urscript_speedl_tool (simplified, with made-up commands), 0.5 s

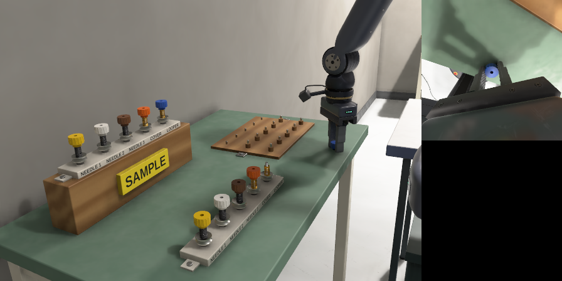R 309 398 997, 0 100 0, -17 0 99, 28. Base. Camera 410, -2 35 94, 100 5 0

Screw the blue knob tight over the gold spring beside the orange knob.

speedl(in_tool([0.004, -0.001, -0.018, 0.00, 0.00, -0.07]), a=5)
rq_move(213)
set_base([0.000, 0.000, 0.000])
